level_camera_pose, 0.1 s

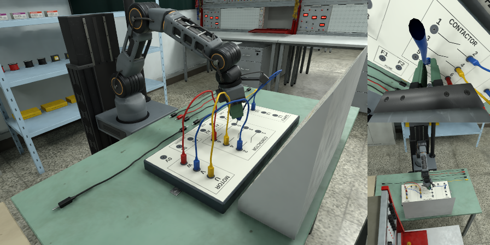R 156 330 689, 23 97 2, 10 0 -99, 12. Base. Camera 431, -2 46 89, 100 5 0
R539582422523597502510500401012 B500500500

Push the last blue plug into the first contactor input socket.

R547583420539592504510500400000
